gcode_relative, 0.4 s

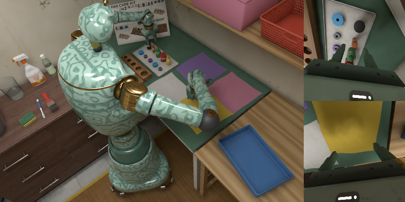R 390 -242 122, 0 0 -100, 0 -100 0, 110. L 541 387 106, 0 -1 -100, 100 0 0, 54. Base. Camera -168 -846 1237, 27 56 -79, 80 -59 -14

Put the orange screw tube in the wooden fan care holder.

T2 G91 G1 X0.0 Y-0.9 Z-23.4 A0.4 B-0.2 C-0.5 S50.5
